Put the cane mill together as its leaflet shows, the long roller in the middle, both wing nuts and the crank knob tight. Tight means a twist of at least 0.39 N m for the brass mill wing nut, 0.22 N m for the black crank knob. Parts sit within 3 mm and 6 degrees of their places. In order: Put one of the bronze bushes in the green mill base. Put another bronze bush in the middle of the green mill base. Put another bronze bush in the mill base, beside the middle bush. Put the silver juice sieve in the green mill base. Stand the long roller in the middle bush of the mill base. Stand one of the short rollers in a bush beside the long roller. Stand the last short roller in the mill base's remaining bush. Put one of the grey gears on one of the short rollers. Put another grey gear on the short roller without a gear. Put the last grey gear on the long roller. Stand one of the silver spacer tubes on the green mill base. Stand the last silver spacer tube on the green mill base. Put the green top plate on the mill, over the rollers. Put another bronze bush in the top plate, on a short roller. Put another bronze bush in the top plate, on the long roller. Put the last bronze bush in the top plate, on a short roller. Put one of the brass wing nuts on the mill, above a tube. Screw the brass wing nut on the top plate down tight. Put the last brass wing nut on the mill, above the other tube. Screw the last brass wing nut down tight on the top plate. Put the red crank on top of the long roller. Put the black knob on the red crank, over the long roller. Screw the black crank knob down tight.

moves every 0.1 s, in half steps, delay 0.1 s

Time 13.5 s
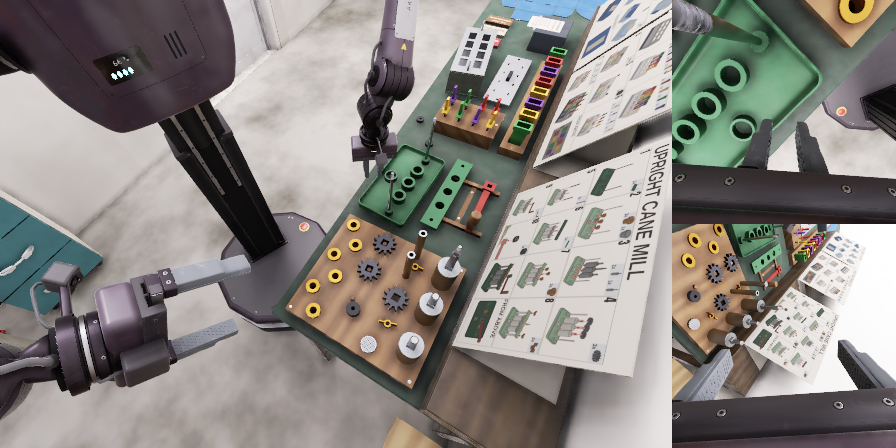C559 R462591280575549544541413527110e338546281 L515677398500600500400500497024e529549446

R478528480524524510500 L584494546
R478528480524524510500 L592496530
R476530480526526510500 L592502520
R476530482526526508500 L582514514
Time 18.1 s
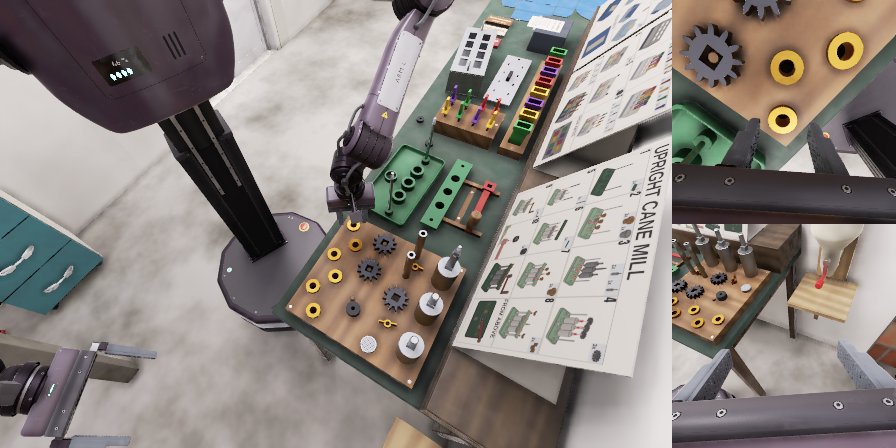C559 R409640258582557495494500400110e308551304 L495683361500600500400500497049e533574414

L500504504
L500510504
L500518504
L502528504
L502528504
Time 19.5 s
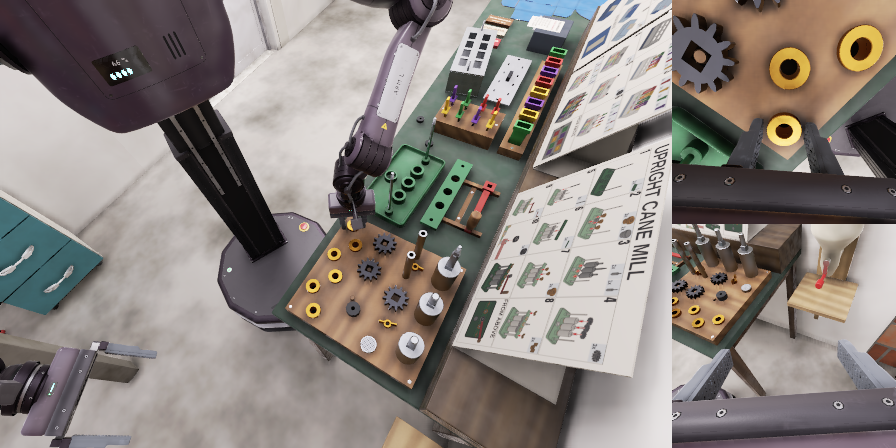C559 R409640258582557495494500400110e308551304 L495691362500600500400500497035e532578413

hold
hold
L500494502e502494492
L500482502
L500472500
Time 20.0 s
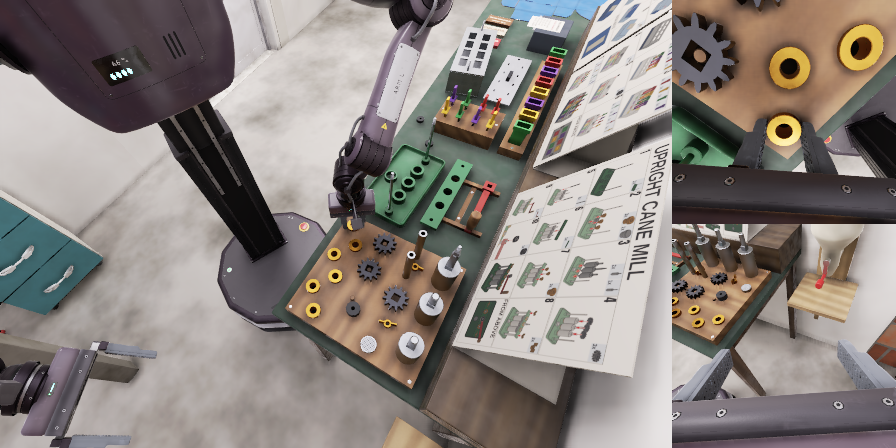C559 R409639258582557495494500400110e308551304 L495690362500600500400500497035e532576412

L500464502
L500452502
R500498502 L502440504
L510436520
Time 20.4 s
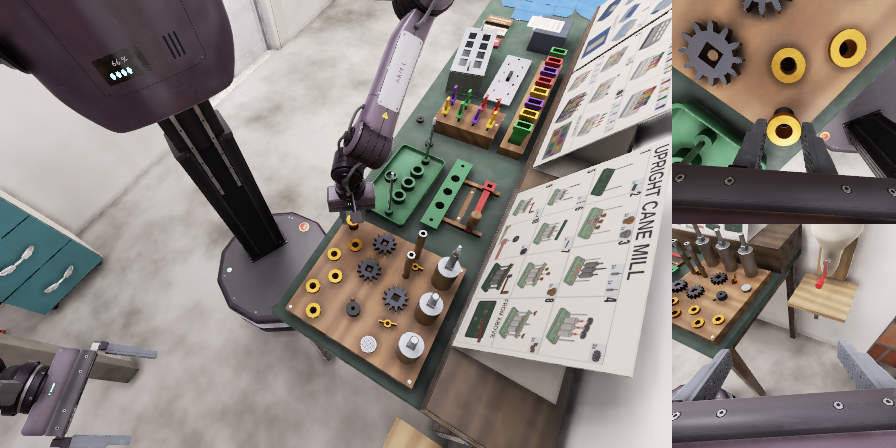C559 R409640258582557495494500400110e308551304 L495681362500600500400500497035e534572415

L524440544
L536454566
L544474580
L548486586
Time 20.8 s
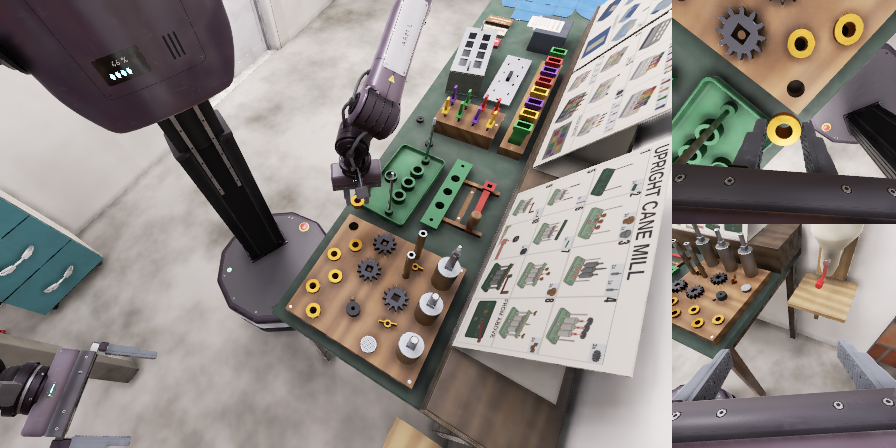C559 R409640258582557495494500400110e308551304 L501669372500600500400500497035e534560431

L550488588
L550486588
L548486588
L556488580
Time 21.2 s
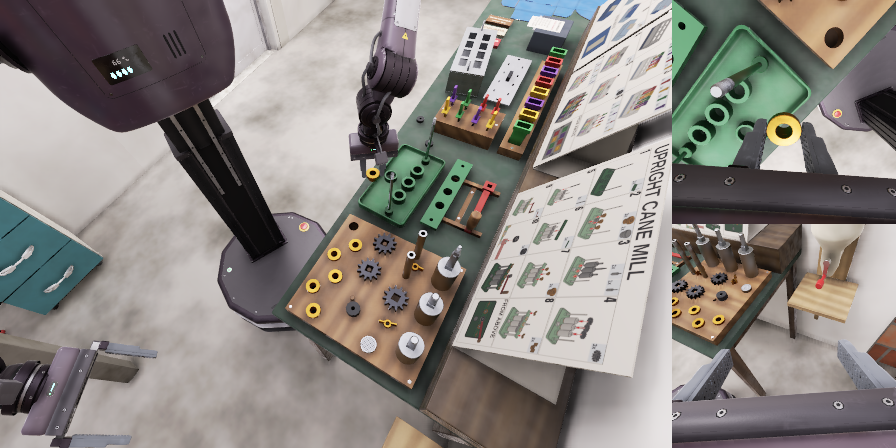C559 R409640258582557495494500400110e308551304 L512667392500600500400500497035e528546448

L570492568
L582494550e480476526
L592496530e490494512
L590510516
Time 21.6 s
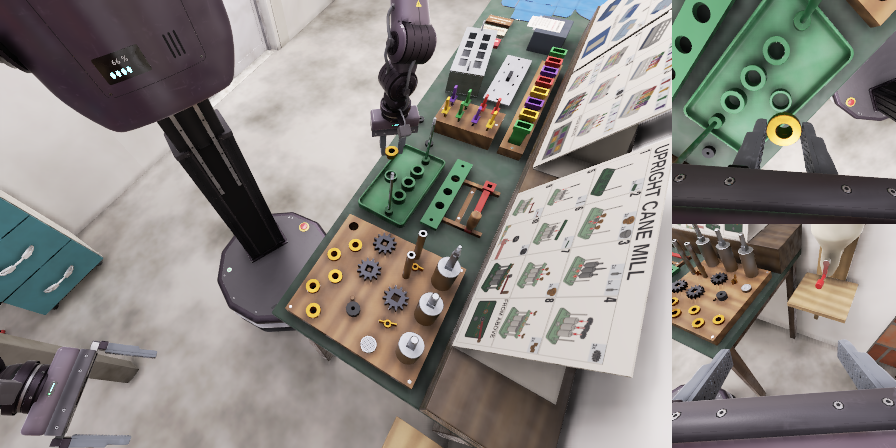C559 R409639258582557495494500400110e308551304 L529665405500600500400500497035e523539454

L576534514
L552556508
L526572506
L508568504
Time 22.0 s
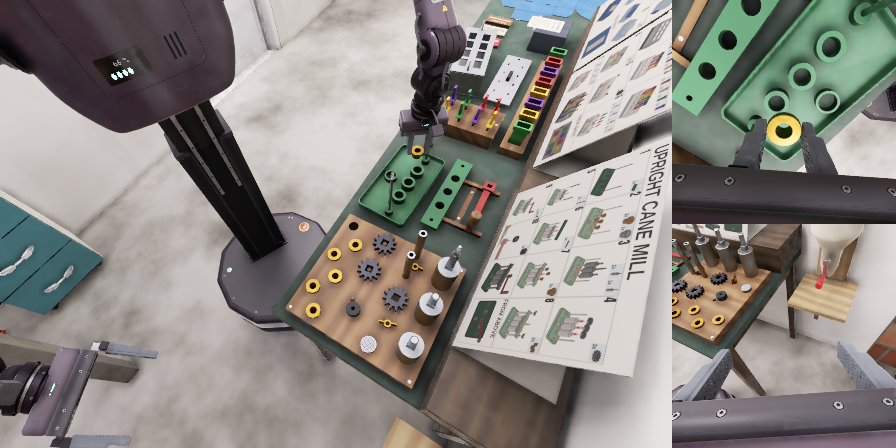C559 R409640258582557495494500400110e308551304 L544675407500600500400500497035e528546448

L500546502
L498524502
L498508502
hold
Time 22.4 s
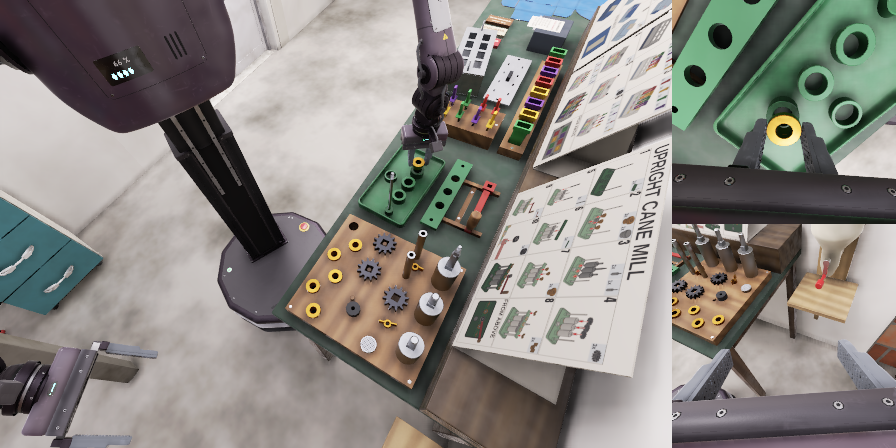C559 R409639258582557495494500400110e308551304 L544684407500600500400500497035e530551445

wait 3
L498498500
hold
L498498500
hold
hold
L500498500
L502502498
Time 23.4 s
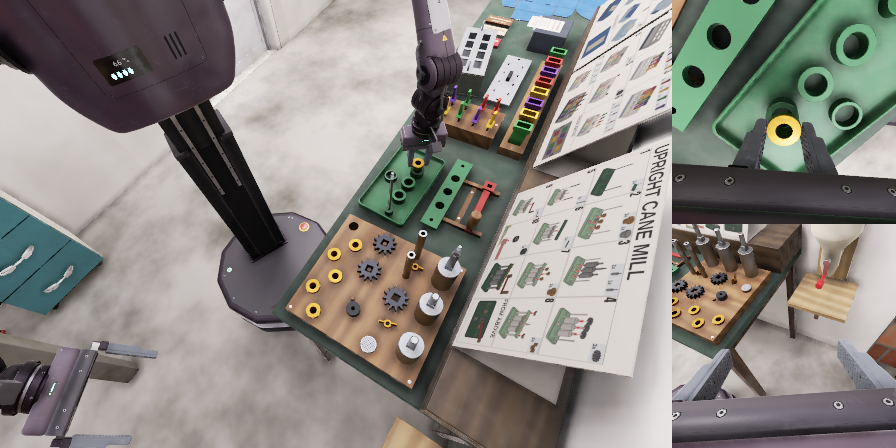C559 R409640258582557495494500400110e308551304 L544684407500600500400500497035e530551445

L502504498500500498500
L500506500
L498508502
L500508502
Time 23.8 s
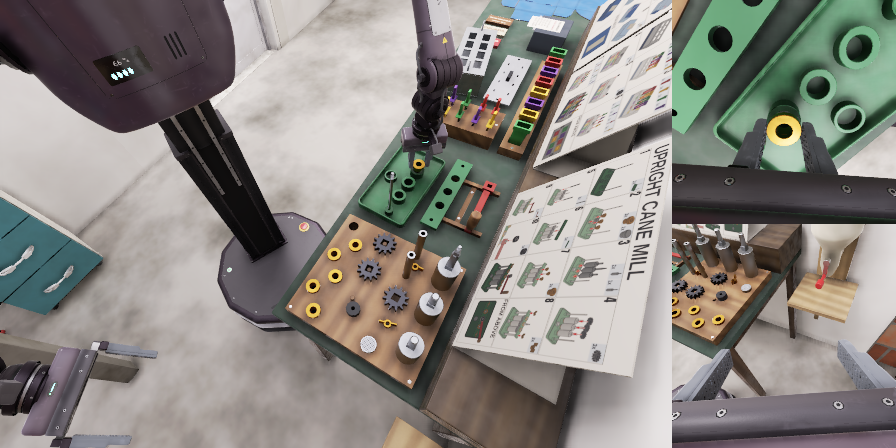C559 R409640258582557495494500400110e308551304 L544685407501600500400501497035e530552444

L500508502
L498508500
L498508500
L498508500
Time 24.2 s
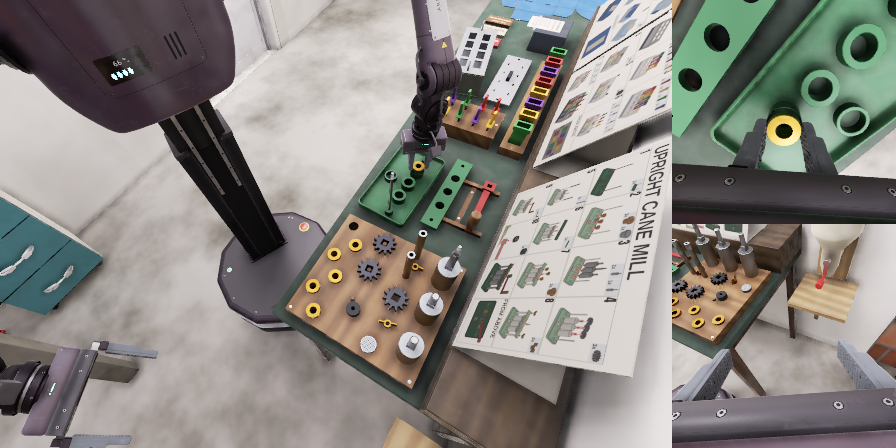C559 R409639258582557495494500400110e308551304 L544688407501600500400501497035e530553442

L498508500
L498508500
hold
L498498500
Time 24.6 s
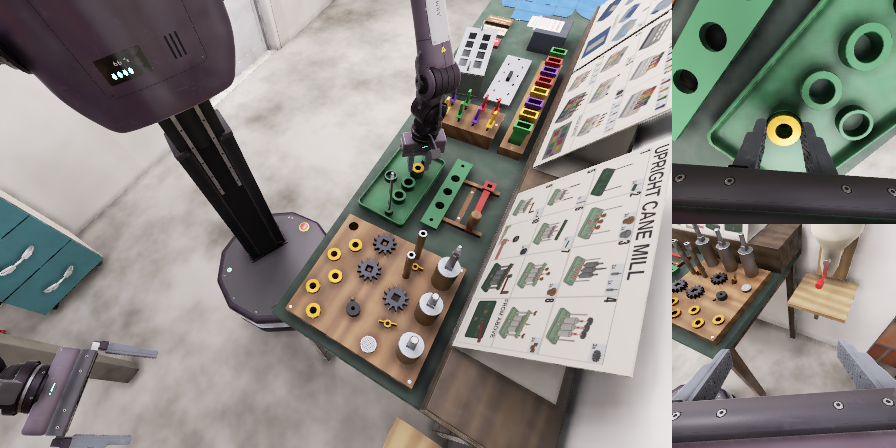C559 R409639258582557495494500400110e308551304 L544689407501600500400501497035e531554442

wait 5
L498498500500500500514
hold
hold
hold
hold
L500500504
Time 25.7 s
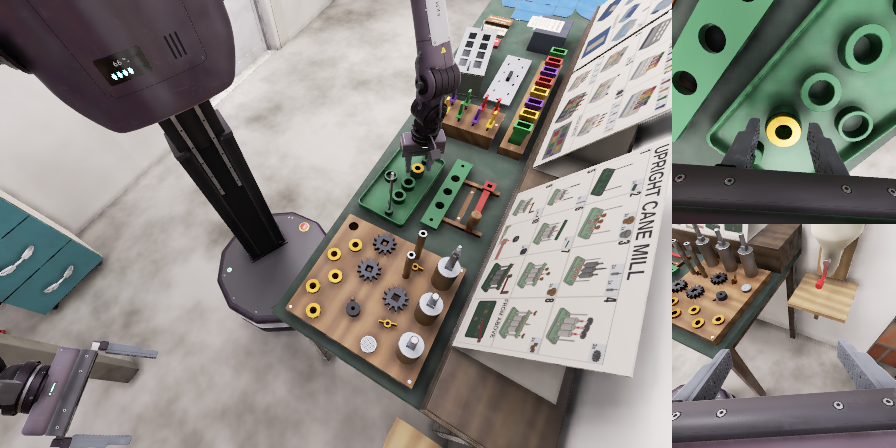C559 R409640258582557495494500400110e308551304 L544689406501600500400501497049e531554442

hold
L498488502
L498472502
L500458492
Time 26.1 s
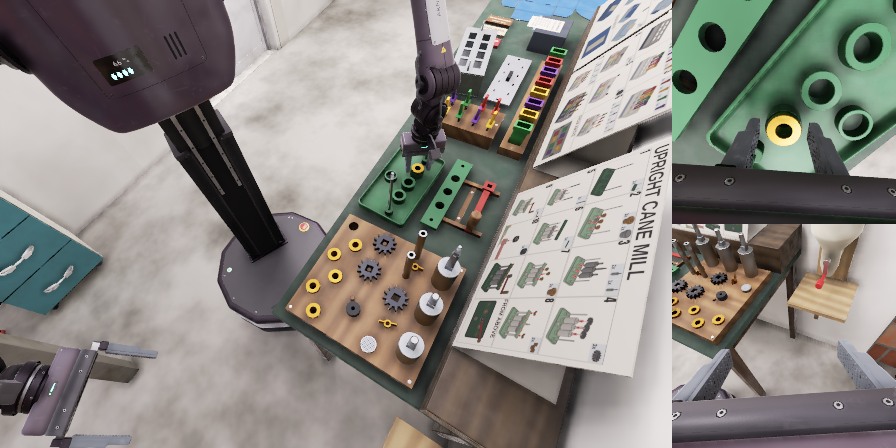C559 R409640258582557495494500400110e308551304 L544688407501600501400501497049e530553443

L504448476
L508454448
L512474418
L514490398
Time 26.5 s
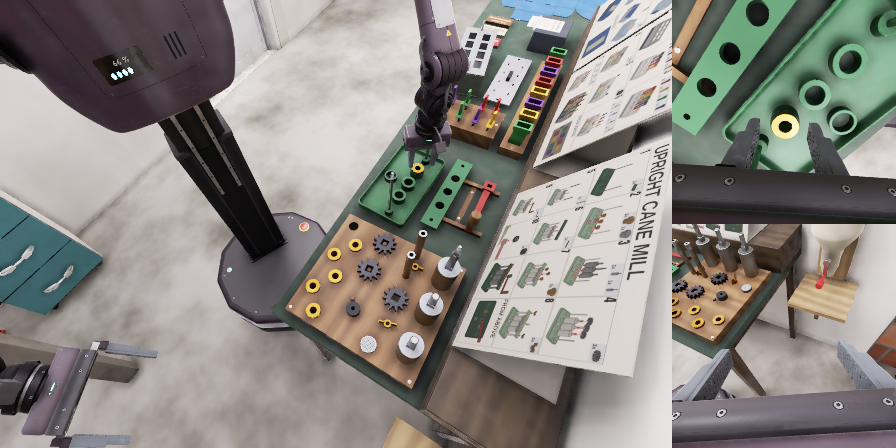C559 R409639258582557495494500400110e308552304 L546678398501600500400501497049e531552442

L516496394
L508498396500502500500
L498498396500504500500
L472496408500510500500
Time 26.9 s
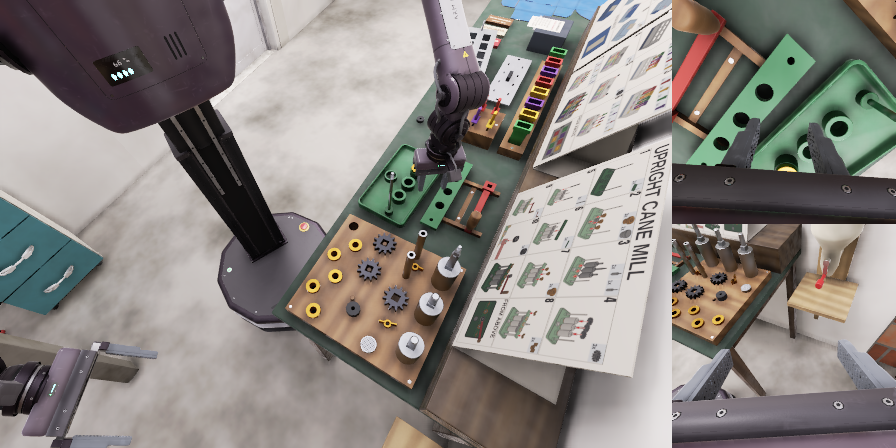C559 R409640258582557495494500400110e308551304 L548678375501600500400501498049e535561429

L440494424498518500500e508520448
L416496444498524500500
L404496458500526500500
L398496468500528500500
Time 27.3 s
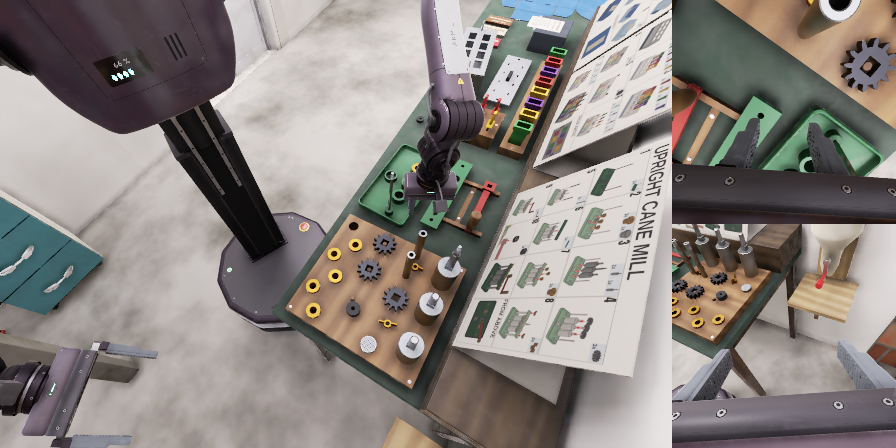C559 R409640258582557495494500400110e308551304 L535677359500600500401500512049e536565420

L398496468500528500500
L396496468500528500500
L396496468500528500500
L404504472500526502500e490528442
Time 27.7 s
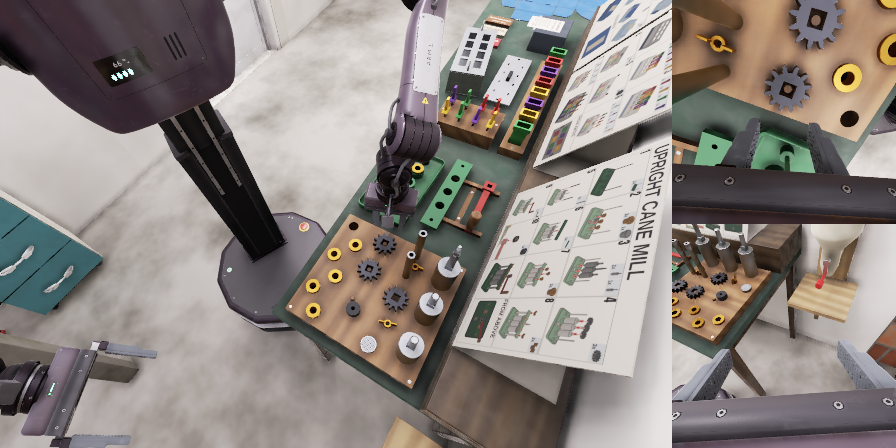C559 R409640258582557495494500400110e308552304 L512676352501600500406501533049e535571411

L412518474500524502500e486530440
L438528482500516500500
L472534494
L494524500498502500500
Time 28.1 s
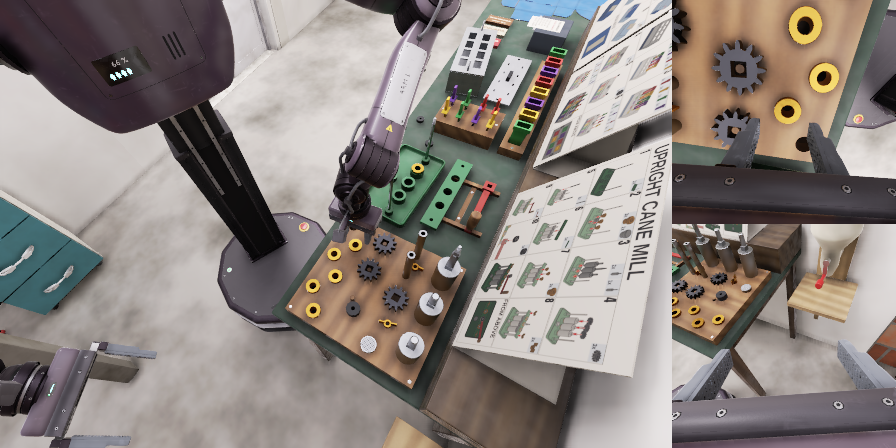C559 R409640258582557495494500400110e308551304 L496681346500600500412500547049e532577402

L500510502
hold
hold
hold
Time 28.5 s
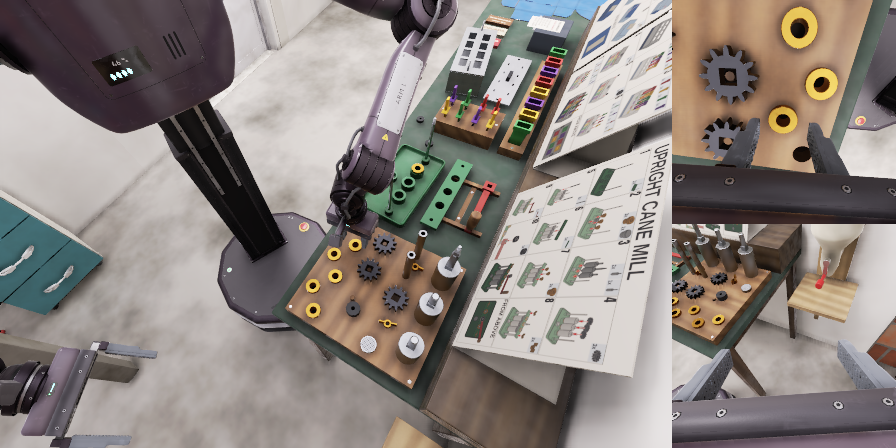C559 R409640258582557495494500400110e308551304 L496683346500600499412501547049e532578402

hold
hold
L502500502
hold
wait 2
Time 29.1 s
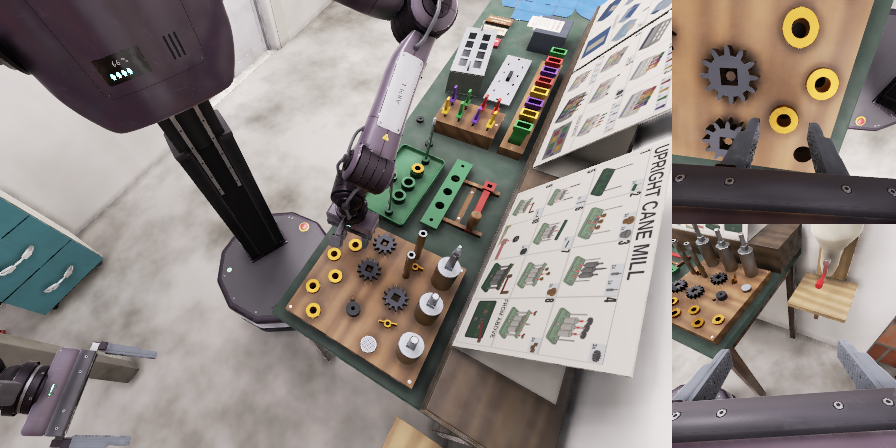C559 R409640258582557495494500400110e308551304 L496683346500600499412501547049e532578402

L500506504
L502516504
L502524504502500502500
L500528504
L500526504
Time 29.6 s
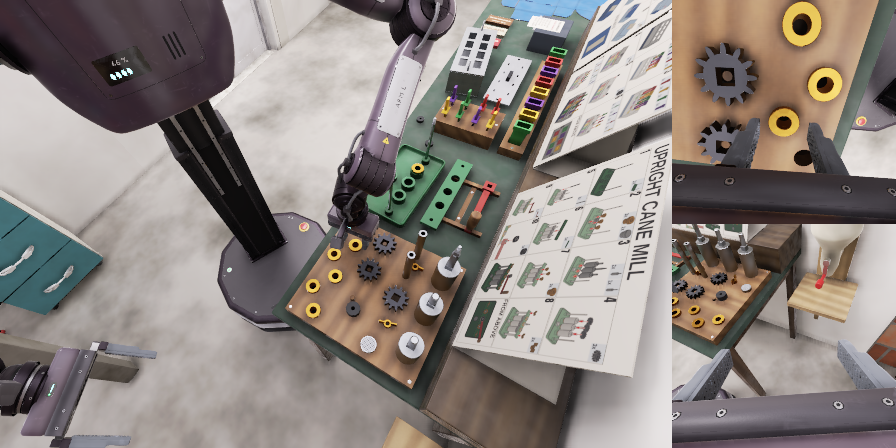C559 R409640258582557495494500400110e308551304 L496687347500600500412499547049e531580401

L500518504
L500508502
hold
hold
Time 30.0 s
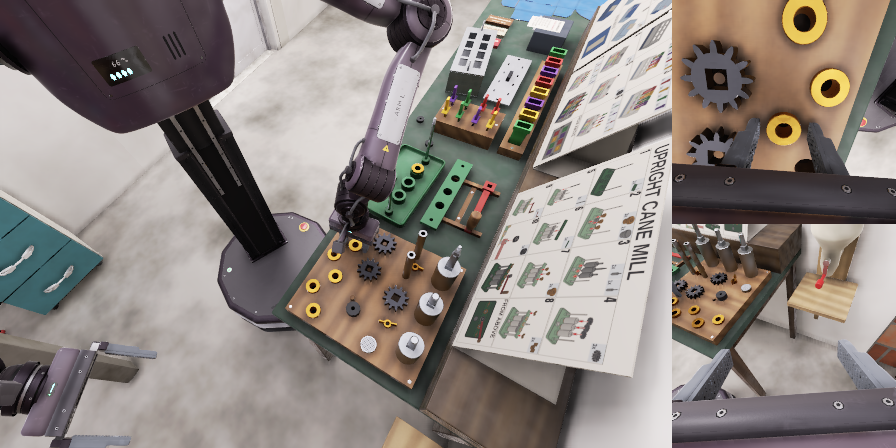C559 R409640258582557495494500400110e308551304 L496691347499600500412499547049e530581401

L500498502500500500475
hold
hold
hold
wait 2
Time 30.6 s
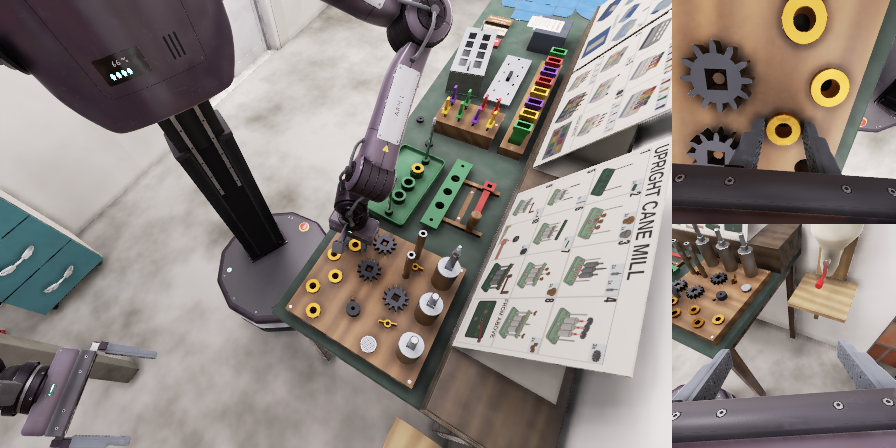C559 R409640258582557495494500400110e308551304 L496691347499600501412499547035e530581401

hold
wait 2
L500490502
L500478502
L502466500
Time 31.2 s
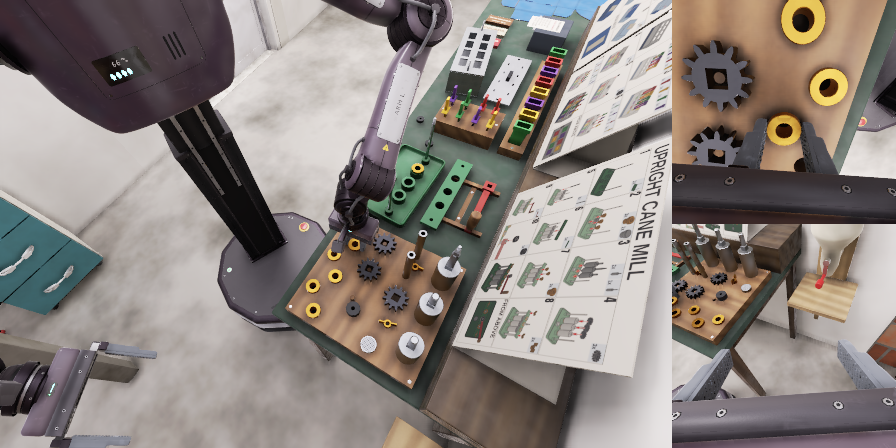C559 R409640258582557495494500400110e308551304 L496689347499600500412499547035e530580401

L500460504
L498462524500496500500
L498468548500492500500
L498482574500488500500
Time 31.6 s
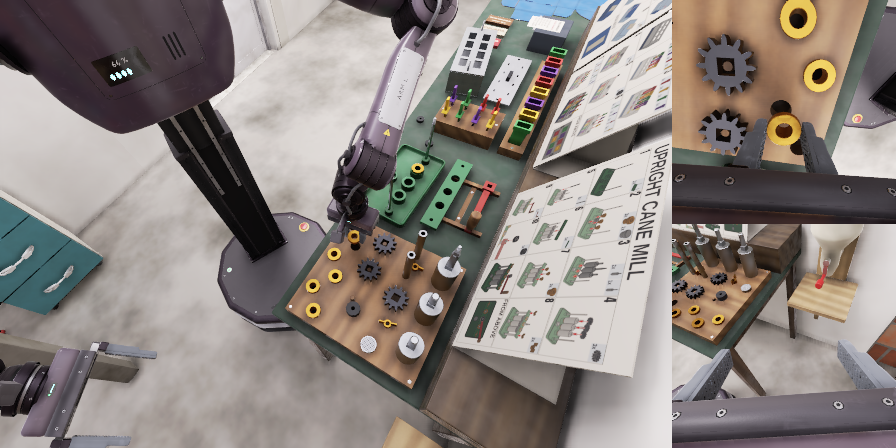C559 R409640258582557495494500400110e308551304 L496681352500600500410499544035e533576407

L498494592500484500500e510472568
L496500600500482500500e506470576
L498500600500482500500e502464574
L504500598500484500500
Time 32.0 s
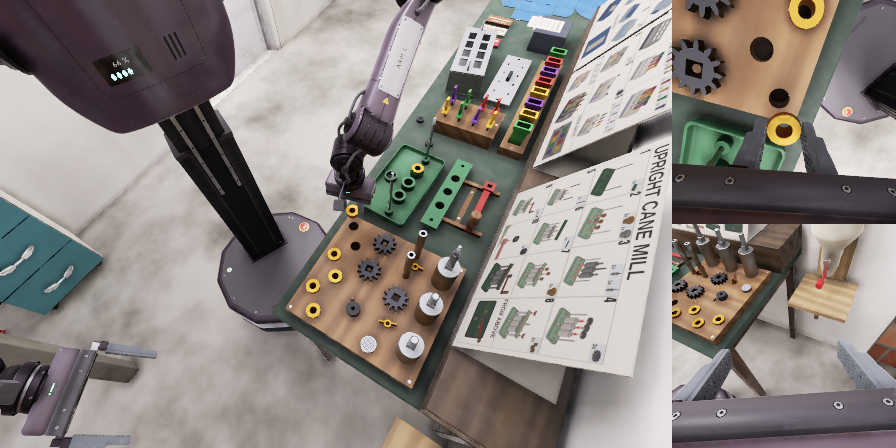C559 R409639258582557495494500400110e308551304 L495680372500600500405500532035e534569423

L516500594500484500500
L540500580500488500500
L566500562498492502500
L584500542
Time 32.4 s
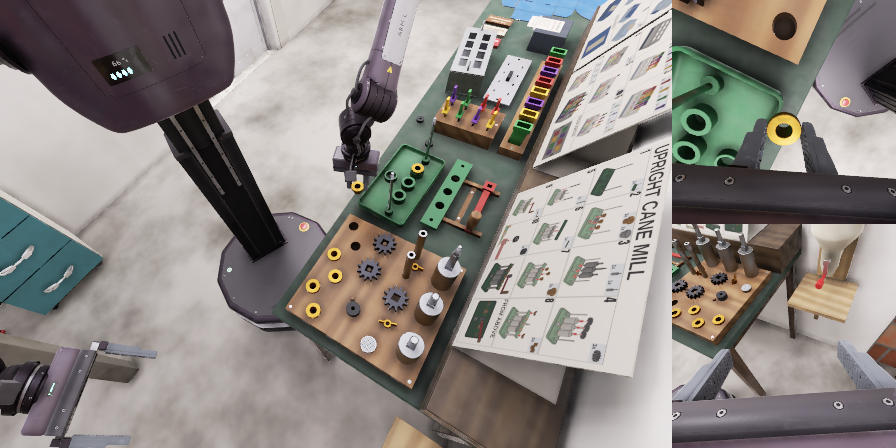C559 R409639258582557495494500400110e308551304 L504680390499600500403499523035e532558438

L594500526500498500500
L596500518
L596498516
L590500514
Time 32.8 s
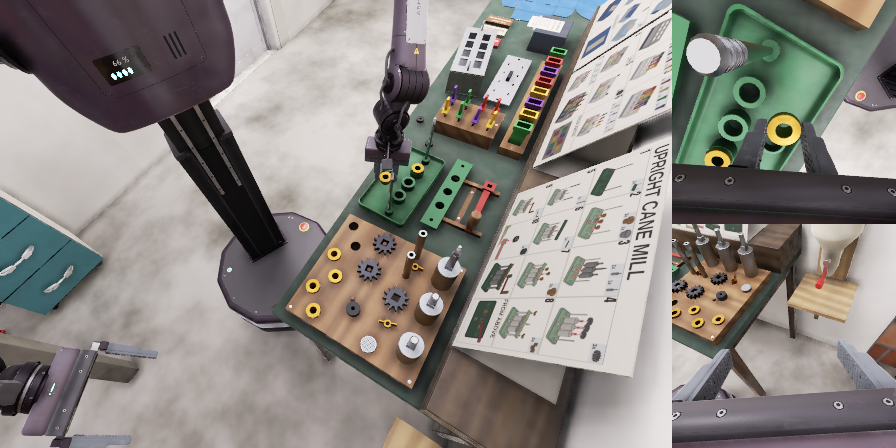C559 R409640258582557495494500400110e308551304 L525680394499600500403499523035e531553442

L578506514500500498500
L548514510
L520520504
L504514502
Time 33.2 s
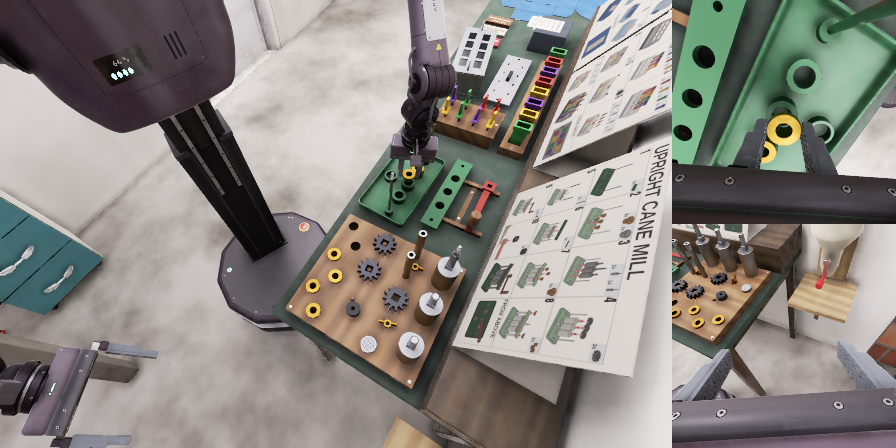C559 R409639258582557495494500400110e308551304 L536684396499600500403499523035e531554441

hold
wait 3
L498498500
hold
hold
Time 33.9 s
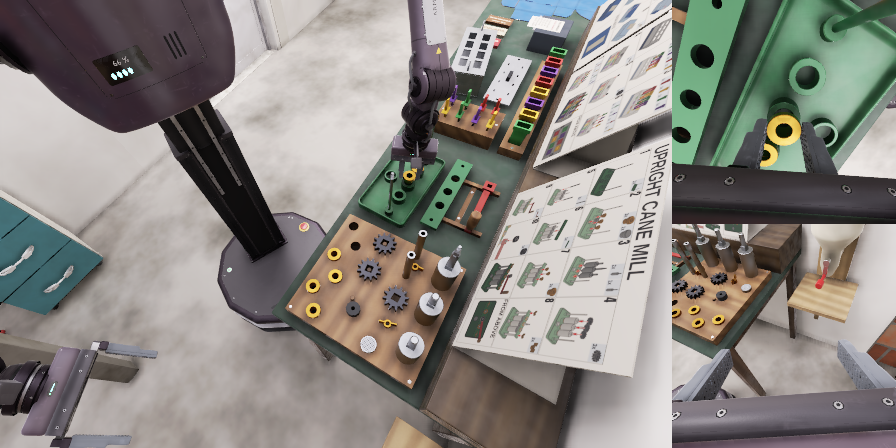C559 R409640258582557495494500400110e308551304 L536684396500600500403500523035e531554441

hold
L498500500
L498502500
L498504500
L498506500
L498508502
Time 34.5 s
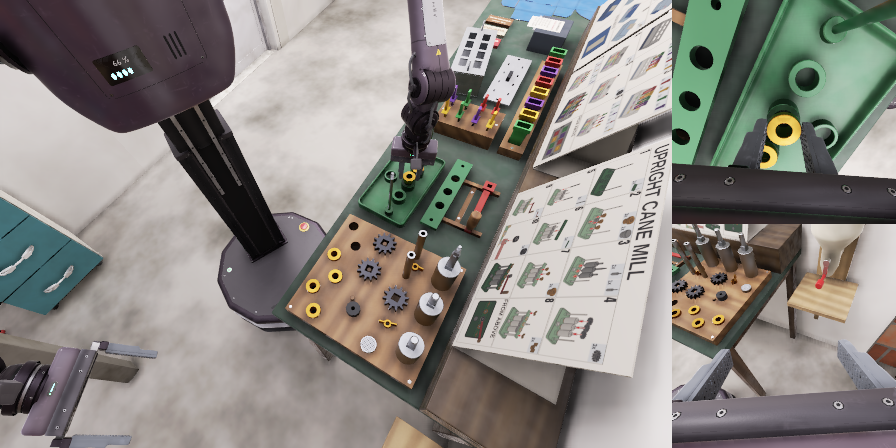C559 R409640258582557495494500400110e308551304 L536685396500600500403500523035e531555440

L500508502
L498508500
L498508500
L498508502
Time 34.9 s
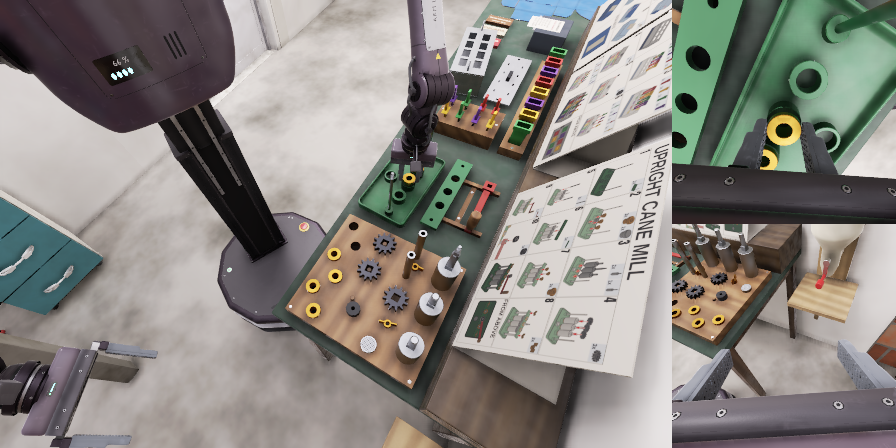C559 R409640258582557495494500400110e308551304 L536687396500600500403500523035e532556439

L498508502
L498506500
L498506500
L498506502
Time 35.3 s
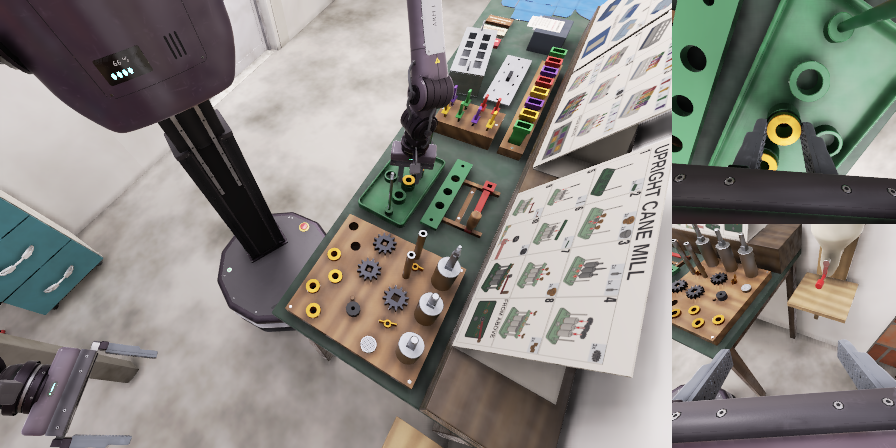C559 R409640258582557495494500400110e308551304 L536689396500600500403500523035e532558438

hold
L498498502
hold
hold
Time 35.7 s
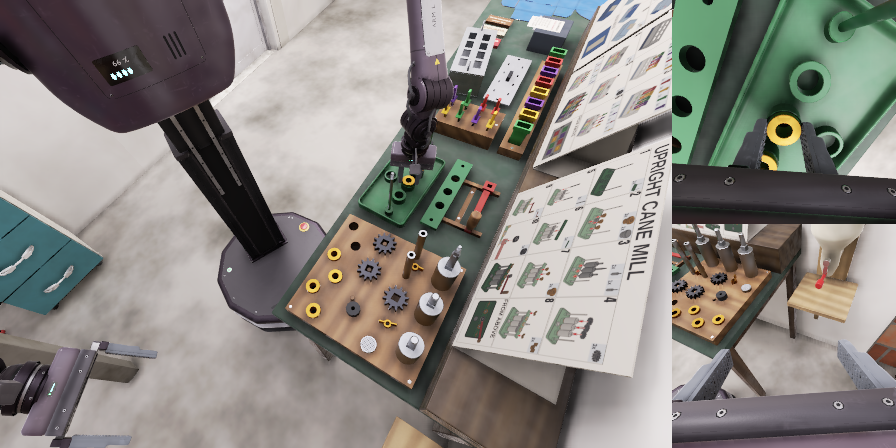C559 R409640258582557495494500400110e308551304 L536689396500600500403500523035e532558439

hold
hold
hold
L498498500500500500514
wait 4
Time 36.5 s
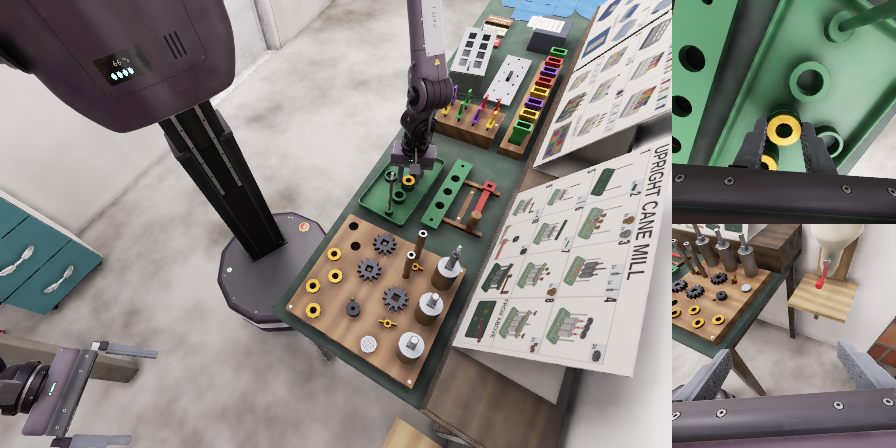C559 R409639258582557495494500400110e308551304 L536689396500600500403500523042e532558438

hold
L500490502
L500476502
L494460502
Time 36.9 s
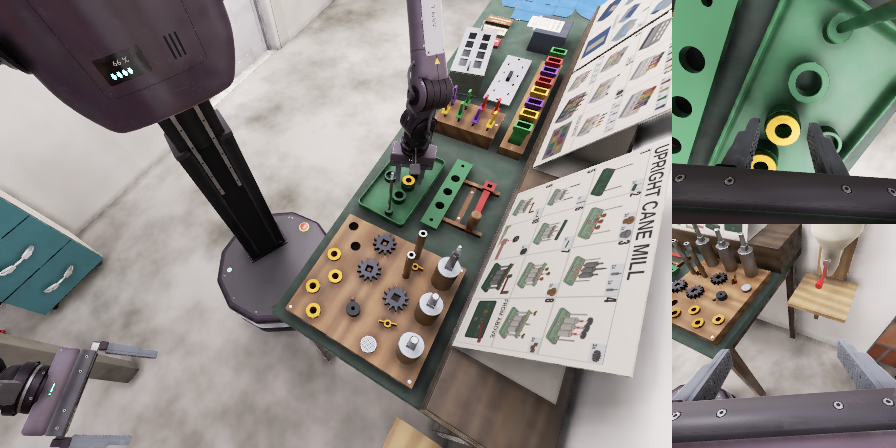C559 R409640258582557495494500400110e308551304 L536688396500600500403500523049e531556440

L480450498
L456454494
L426470490
L406486486
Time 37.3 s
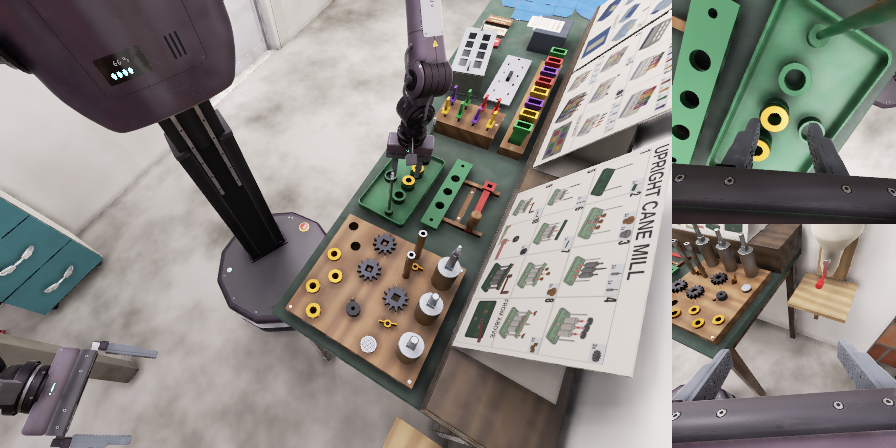C559 R409639258582557495494500400110e308551304 L529678395500600500403500523049e530551444

L398496486
L400500484
L402500478
L408498466
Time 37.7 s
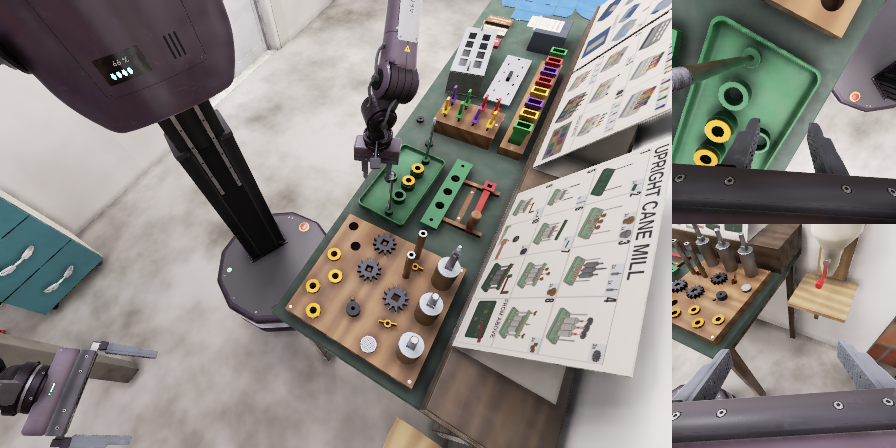C559 R409640258582557495494500400110e308551304 L508677391500600500403500523049e531556440

L420498446
L438498428e512560428
L456496414e510558416
L468496406e504556412
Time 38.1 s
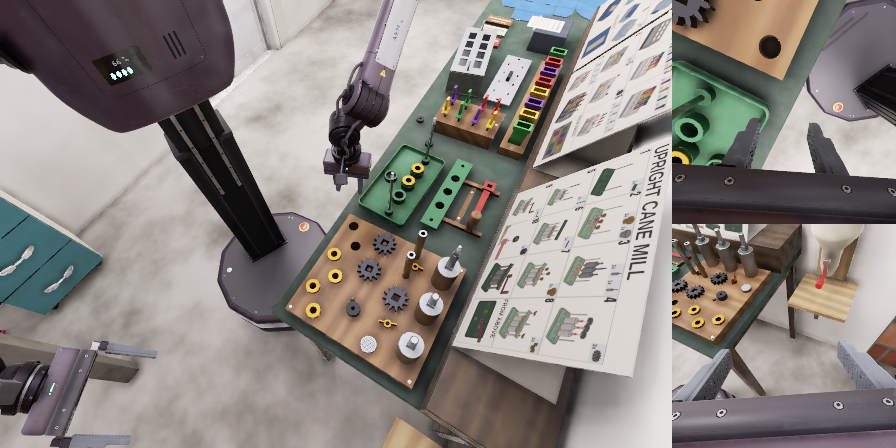C559 R409639258582557495494500400110e308551304 L492677377500600500403500523049e533569426

L472496404e498550408
L474494404
L474496406
L474504412
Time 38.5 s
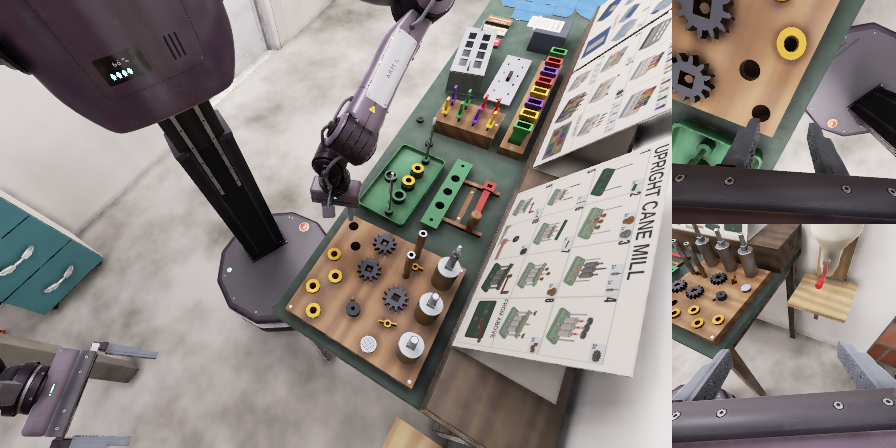C559 R409640258582557495494500400110e308551304 L486676356500600500403500523049e531579405

L478518418498500500500
L484530444
L494532476
L500524498
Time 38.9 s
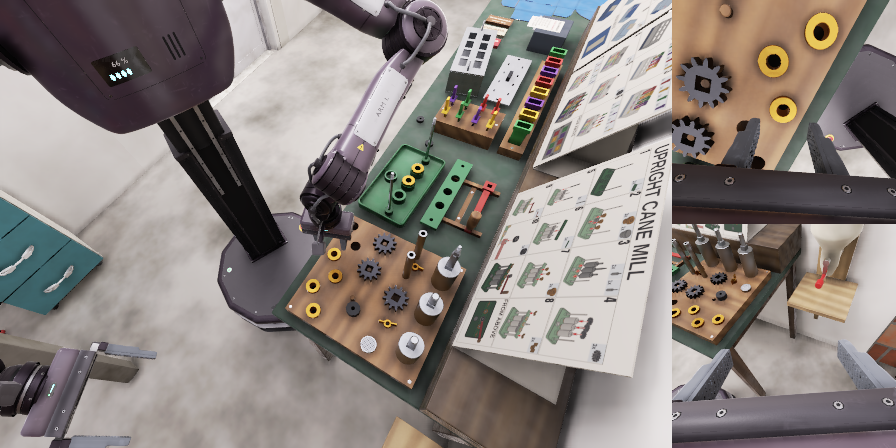C559 R409640258582557495494500400110e308551304 L481681340500600500403500523049e526585394

hold
hold
hold
hold
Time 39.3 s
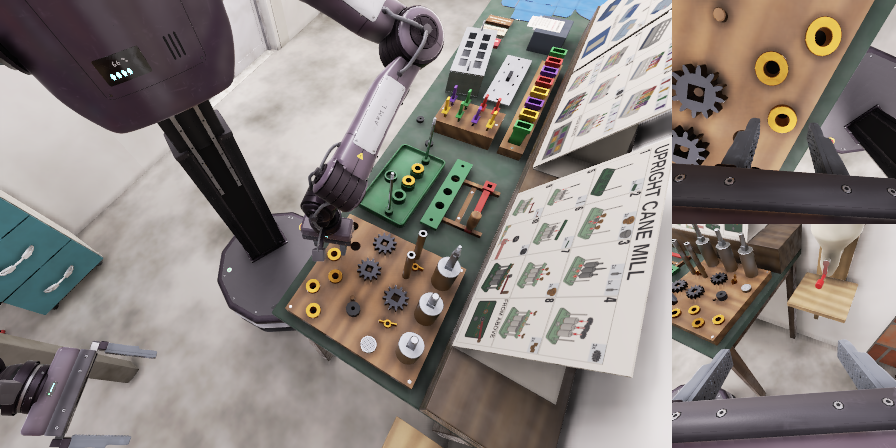C559 R409640258582557495494500400110e308551304 L481683340500600500403500523049e526585394

hold
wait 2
L502500502
hold
hold
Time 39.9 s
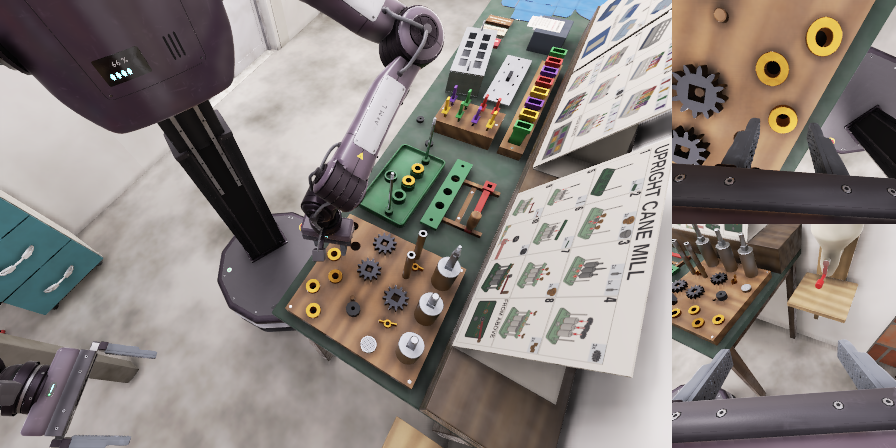C559 R409640258582557495494500400110e308551304 L482683340500600500403500523049e526585394

hold
L502506504
L502516506
L502526506
L500530504500500500500
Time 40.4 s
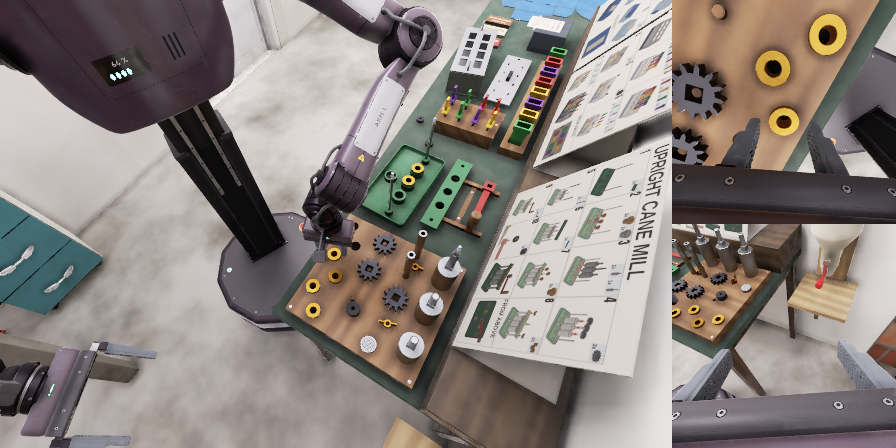C559 R409640258582557495494500400110e308551304 L482686341500600500403500523049e525586394

L500526502
L500518502
L502508502500500500500
hold
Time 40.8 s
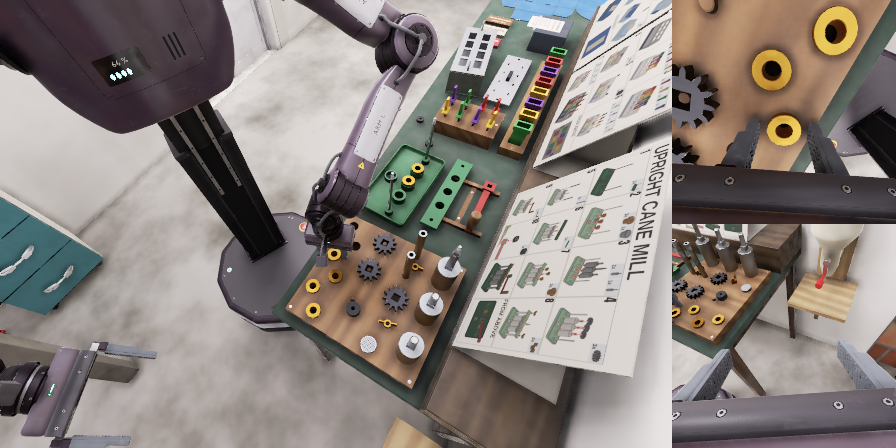C559 R409640258582557495494500400110e308551304 L482691341500600500403500522049e524588394

L500500502
hold
hold
hold
L500498502500500500475
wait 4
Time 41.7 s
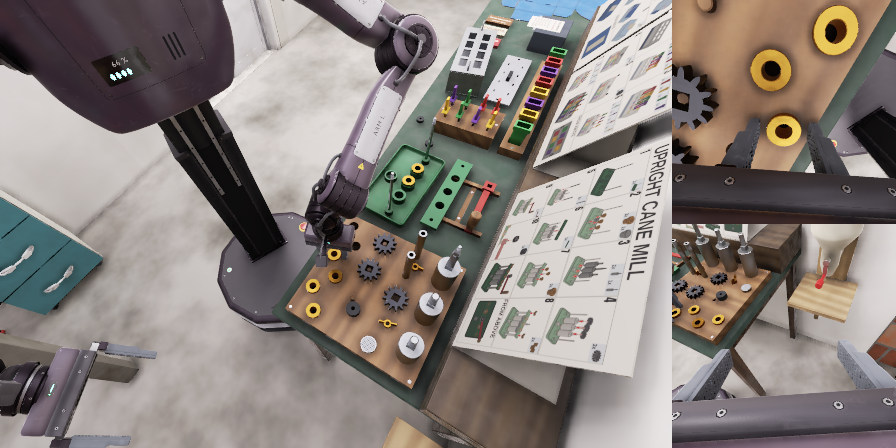C559 R409640258582557495494500400110e308551304 L482691341500600500403500522048e524588394

hold
hold
hold
L502494502
L502484502
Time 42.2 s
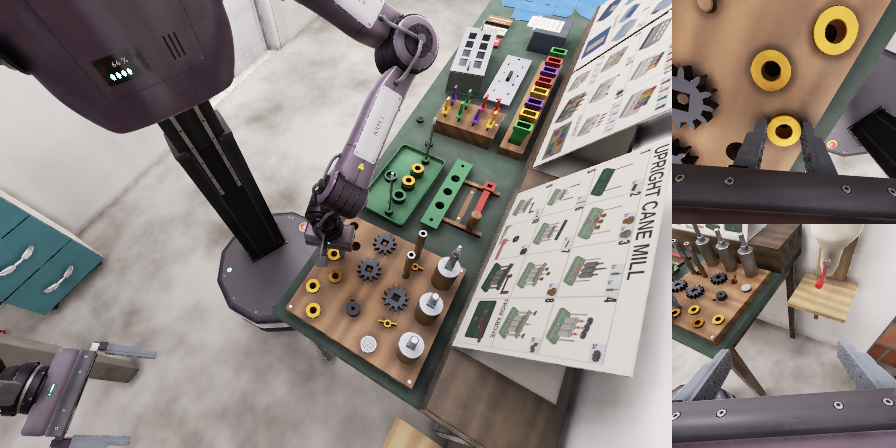C559 R409640258582557495494500400110e308551304 L482691341500600500403500522035e524588394

L500472502e508486496
L500464502
L504462516
L510466542
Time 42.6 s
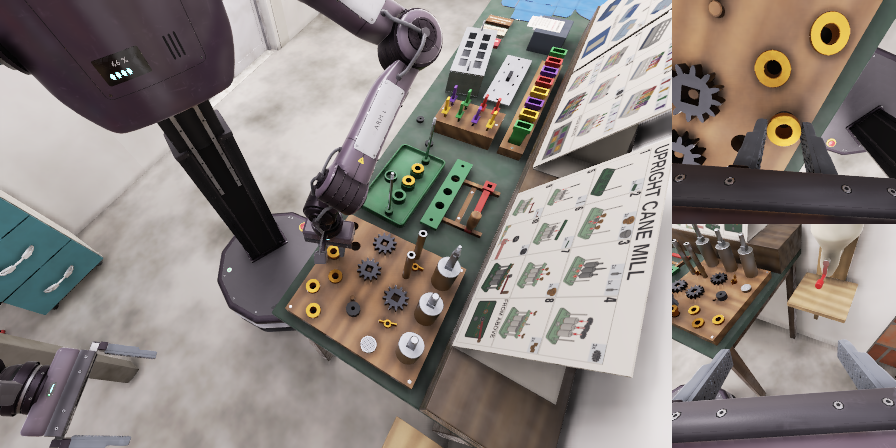C559 R409640258582557495494500400110e308551304 L482685341500600500403500522035e527585395

L516474568
L522486590
L526494600
L528498602500498500500
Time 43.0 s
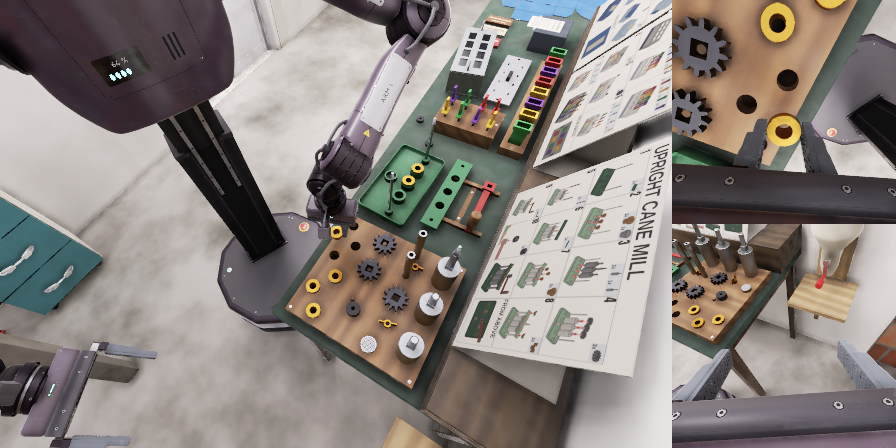C559 R409640258582557495494500400110e308551304 L486680357500600500403500522035e532578411

L532500600500496500500
L540500598500492500500
L548500594500488500500
L556500588500486500500
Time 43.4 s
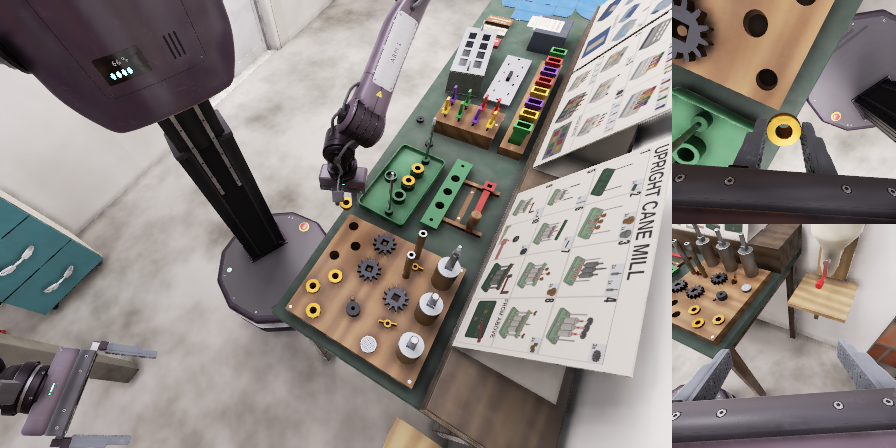C559 R409640258582557495494500400110e308551304 L494680378500600500402500518035e533566431

L564500584500482500500
L570500578500478500500
L578500568498474500500
L584500560498472500500
